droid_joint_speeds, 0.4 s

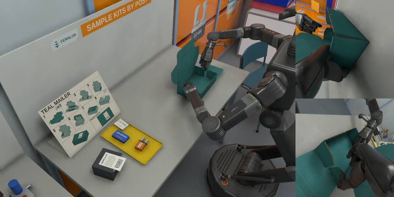R joints 80 39 -84 85 114 -66 -79, 487 -108 98, 19 7 -98, -39 92 0, 30, tips 16 16 107, 16 78 107, 6 44 74, -10 40 66, -21 39 60. L joints 41 48 -54 101 79 -40 -70, 496 134 22, 56 -12 -82, 6 99 -11, 3, tips 13 -37 123, 20 -55 124, 5 -55 124, -12 -55 121, -28 -56 109. Torso joints 326. Base. Camera -64 1311 1125, 45 -60 -66, -81 -58 -2

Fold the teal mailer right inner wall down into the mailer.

[-0.13, 0.44, 0.04, -0.07, 0.23, -0.05, -0.02, 0.68, 0.000, 0.000, 0.000, 0.000, 0.000, 0.000, 0.000, 0.000, 0.000, 0.000, 0.000, 0.000, 0.000, 0.000, 0.000, 0.00, 0.00, 0.00, -0.01, 0.00, 0.00, -0.01, 1.00, 0.000, 0.000, 0.000, 0.000, 0.000, 0.000, 0.000, 0.000, 0.000, 0.000, 0.000, 0.000, 0.000, 0.000, 0.000, 0.002, 0.000, 0.000, 0.000]
